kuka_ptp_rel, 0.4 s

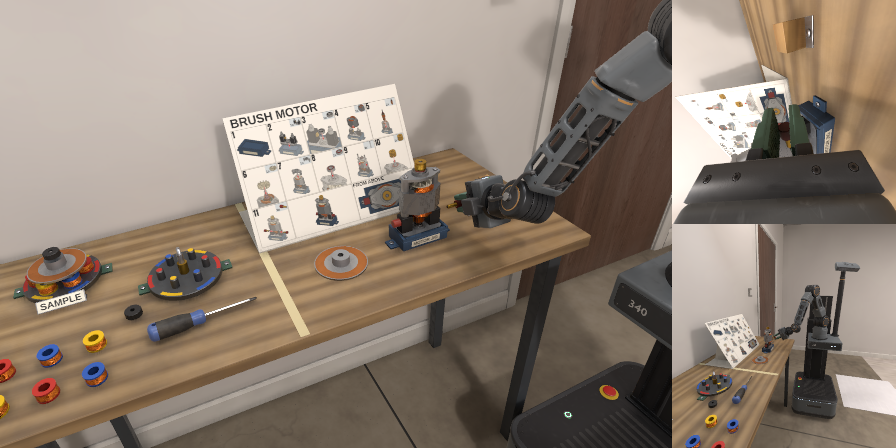R joints 40 25 130 -113 49 64, 316 -383 85, -3 -88 -47, 1 47 -88, 15. Torso joints 433. Base. Camera 913 314 634, -32 -77 -56, -90 42 -6

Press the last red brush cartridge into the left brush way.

PTP_REL {A1 3.82, A2 4.94, A3 -3.24, A4 -5.59, A5 -0.94, A6 3.37}
GRIP(0.4)
